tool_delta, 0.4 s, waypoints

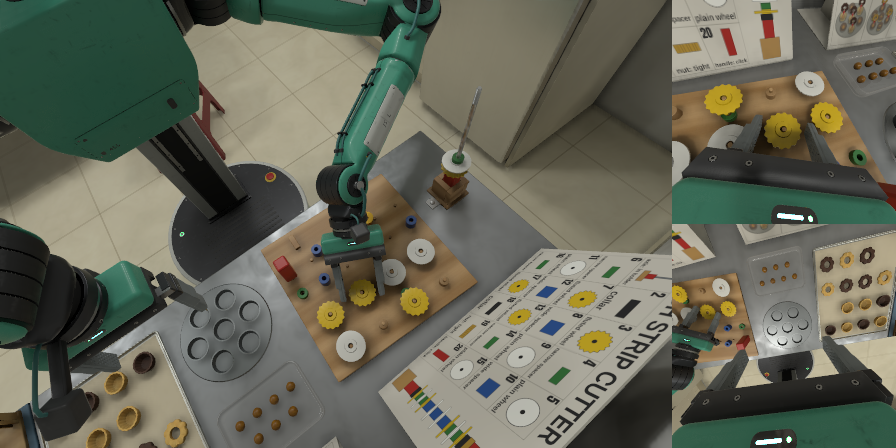R -276 410 66, 0 100 0, -82 0 -58, 110. L -35 663 174, 10 67 -74, -99 0 -14, 63. Camera 1457, -11 90 43, 99 13 0

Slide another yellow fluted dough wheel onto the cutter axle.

R500499500500500500500 L499500500500500500450
